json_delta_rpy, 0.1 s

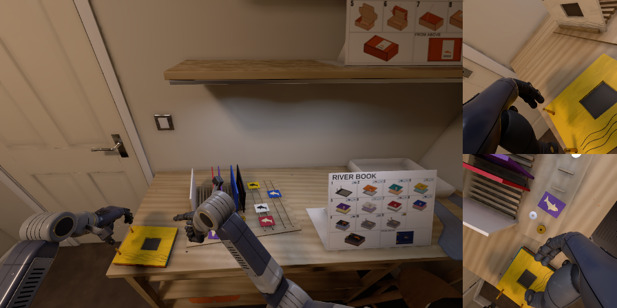R 457 118 163, 35 84 -41, 10 -47 -88, 46, tips 15 17 124, 23 78 125, 7 78 125, -10 40 66, -21 39 60. L 486 351 106, 2 8 -100, -96 29 0, 63, tips 15 -7 125, 24 -86 126, 7 -86 125, -10 -40 66, -21 -40 59. Base. Camera 121 -7 666, 82 -9 -57, -11 -99 0

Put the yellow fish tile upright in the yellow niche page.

{"right": {"position": {"x": 10.1, "y": -11.4, "z": 9.5}, "rotation": {"roll": -2.2, "pitch": -1.3, "yaw": 3.1}, "grip": 0.49}, "left": {"position": {"x": 0.9, "y": 5.2, "z": 1.0}, "rotation": {"roll": -0.2, "pitch": 0.3, "yaw": -1.8}}}
